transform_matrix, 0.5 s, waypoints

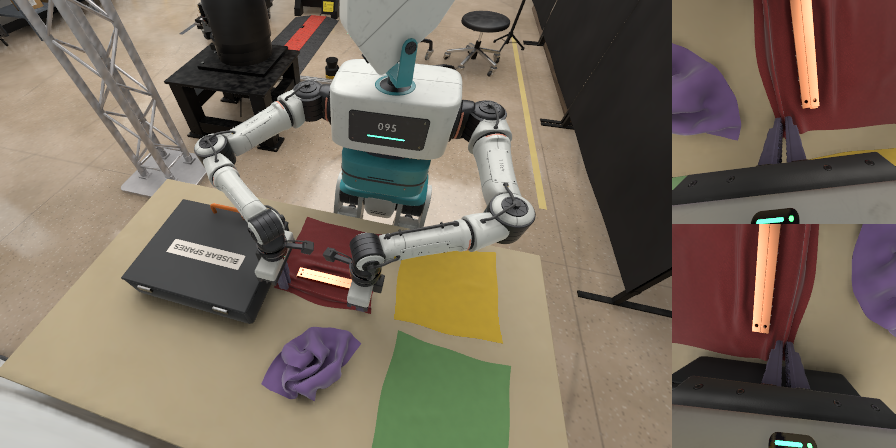R 493 -199 16, 0 0 -100, 100 -1 0, 7. L 501 21 14, 1 0 -100, -100 2 -1, 7. Base. Camera 822 54 780, -58 -17 -79, -26 97 -2
right matrix: 0.014 1.000 0.004 0.493 1.000 -0.014 -0.002 -0.199 -0.002 0.004 -1.000 0.016; gripper: 0.007
left matrix: -0.024 -1.000 0.007 0.501 -1.000 0.024 0.003 0.021 -0.003 -0.007 -1.000 0.014; gripper: 0.007
base: 0.000 0.000 0.000

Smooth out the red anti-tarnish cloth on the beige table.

right matrix: 0.015 0.995 0.094 0.482 1.000 -0.015 0.002 -0.200 0.003 0.094 -0.996 0.036; gripper: 0.008
left matrix: -0.021 -0.995 0.094 0.489 -1.000 0.021 0.001 0.021 -0.003 -0.094 -0.996 0.034; gripper: 0.008
